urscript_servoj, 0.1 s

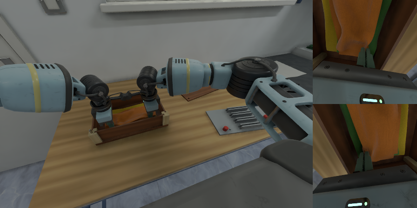R joints 116 25 -99 90 -89 81 154, 531 -105 52, -1 0 -100, 100 0 -1, 2. L joints 134 13 -126 87 -68 62 152, 533 77 52, -1 1 -100, -100 0 1, 2. Torso joints 417. Base. Head -18 45. Camera 186 -25 486, 67 -22 -71, -31 -95 0
servoj([2.0239, 0.4388, -1.7269, 1.5653, -1.5546, 1.4178, 2.6965]) # right
rq_move(249) # right
servoj([2.3352, 0.2351, -2.1913, 1.5111, -1.1814, 1.0862, 2.6455]) # left
rq_move(250) # left
set_torso([0.417])
set_base([0.000, 0.000, 0.0000])
set_head([-0.3145, 0.7879])

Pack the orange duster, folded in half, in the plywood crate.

servoj([2.0256, 0.4403, -1.7361, 1.5749, -1.5540, 1.4079, 2.7045]) # right
rq_move(254) # right
servoj([2.3310, 0.2345, -2.1940, 1.5173, -1.1858, 1.0797, 2.6522]) # left
rq_move(255) # left
